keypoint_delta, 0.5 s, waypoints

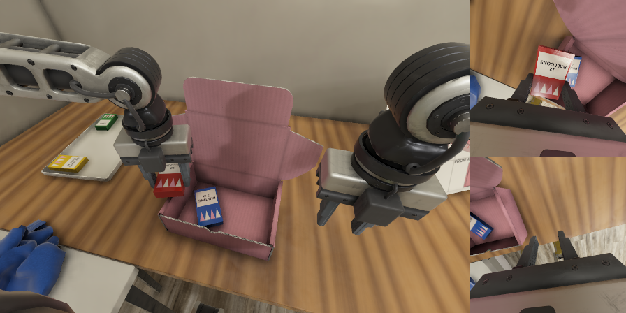R 162 282 141, 1 100 0, 96 -1 -27, 40. L -131 314 245, -1 100 1, 100 1 7, 55. Base. Head 14 45. Camera 429, 0 71 71, 100 0 0

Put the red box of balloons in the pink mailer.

R500500500500500500500500500 L644514462489501461514501538 B500500500
